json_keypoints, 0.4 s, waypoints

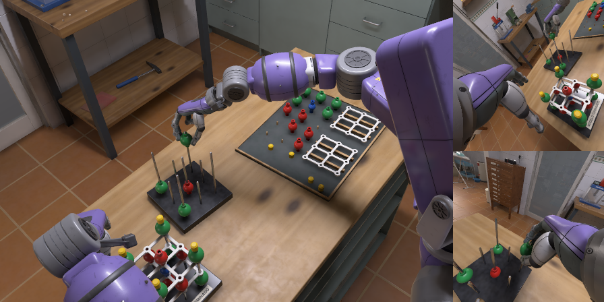R 682 -288 170, 13 34 -93, 99 -15 8, 28, tips 15 25 124, 24 67 125, 6 68 125, -10 43 56. L 645 132 276, 0 0 -100, -62 79 0, 96, tips 15 12 123, 21 -106 124, 4 -106 125, -13 -107 122. Base. Camera 246 419 978, 28 -63 -73, -93 -35 -6
{"right": {"points": [666.9, -329.5, 281.4, 658.6, -284.9, 167.8, 705.8, -292.0, 171.6], "thumb": [14.8, 24.6, 124.2], "index": [24.0, 66.8, 125.0], "middle": [6.1, 68.3, 125.3], "ring": [-10.3, 43.0, 55.9]}, "left": {"points": [644.8, 131.6, 396.3, 609.1, 177.3, 276.3, 680.6, 86.0, 276.3], "thumb": [15.1, 12.0, 123.1], "index": [21.1, -105.7, 124.2], "middle": [4.0, -106.2, 125.3], "ring": [-12.5, -106.9, 121.5]}, "base": [0.0, 0.0, 0.000]}

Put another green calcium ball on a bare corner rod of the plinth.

{"right": {"points": [667.0, -329.9, 201.3, 666.0, -286.0, 88.4, 698.4, -290.9, 91.0], "thumb": [15.8, 35.5, 122.0], "index": [23.6, 62.2, 123.9], "middle": [5.6, 62.6, 123.8], "ring": [-10.3, 42.2, 56.9]}, "left": {"points": [644.0, 131.6, 397.6, 608.2, 177.3, 277.6, 679.8, 86.0, 277.5]}, "base": [-0.3, 0.2, 0.000]}
